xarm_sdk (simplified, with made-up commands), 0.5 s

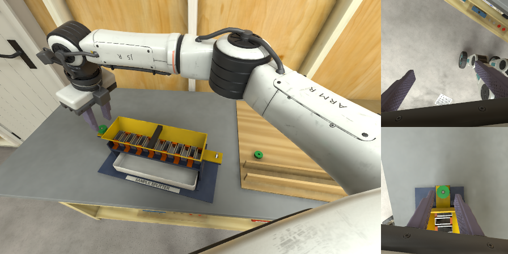R 556 152 182, 21 22 -95, 75 -66 1, 42. L 180 450 235, 0 0 -100, 29 -96 0, 128. Base. Head -17 48. Camera 145 -22 540, 63 -20 -75, -30 -96 0
right.set_servo_cartesian([556.3, 151.8, 182.3, 179.3, -18.0, 48.8])
right.set_gripper_position(281)
left.set_servo_cartesian([180.1, 450.1, 234.9, 180.0, 0.2, 16.9])
left.set_gripper_position(850)
base.move(0.0, 0.0, 0.0)
head.move(-17.2, 48.5)

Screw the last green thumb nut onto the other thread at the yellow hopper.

right.set_servo_cartesian([521.7, 54.6, 209.9, 175.2, -14.0, 65.8])
right.set_gripper_position(320)
left.set_servo_cartesian([180.0, 449.8, 234.9, 180.0, 0.2, 16.9])
head.move(-17.1, 48.5)
